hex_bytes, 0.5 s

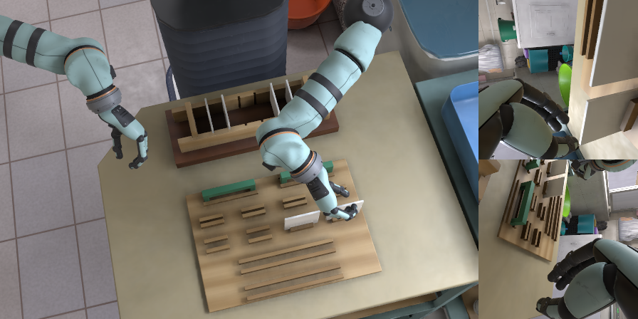R -272 1066 461, -24 85 -48, 89 -1 -46, 21, tips 13 22 105, 18 56 105, 3 56 105. L 153 1128 385, 68 72 15, -22 0 98, 16, tips 12 -25 105, 17 -54 105, 4 -54 105. Base. Camera 1232, -5 92 39, 100 5 0

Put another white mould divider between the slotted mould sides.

800800800800800800BD48008008008008008008008008008A27FC8A4800800800CBC800800800800800800800800800800800800
